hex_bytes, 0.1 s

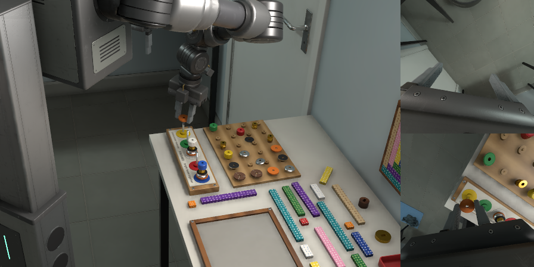R -18 921 1427, -11 99 5, 87 12 -48, 32. L -201 840 1739, 0 100 0, -88 0 48, 110. Camera 1010, 2 57 82, 100 -3 0

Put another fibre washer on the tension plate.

7F77FF815800800800CBC800800800800800800000
